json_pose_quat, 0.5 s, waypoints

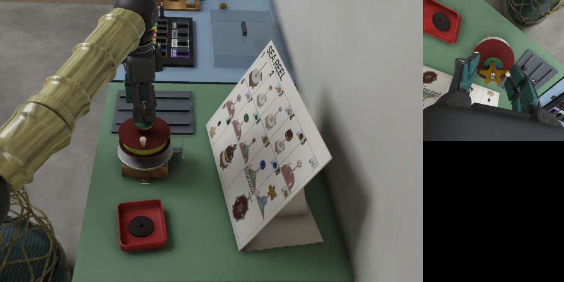R 588 76 183, 0 0 -100, -54 84 0, 64. Camera 926 -758 881, -15 73 -67, 97 25 6
{"arm": {"position": [0.588, 0.076, 0.183], "rotation": [0.001, 0.282, -0.959, 0.002], "gripper": 0.064}}

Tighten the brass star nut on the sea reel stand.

{"arm": {"position": [0.588, 0.075, 0.183], "rotation": [0.001, 0.283, -0.959, 0.002], "gripper": 0.040}}
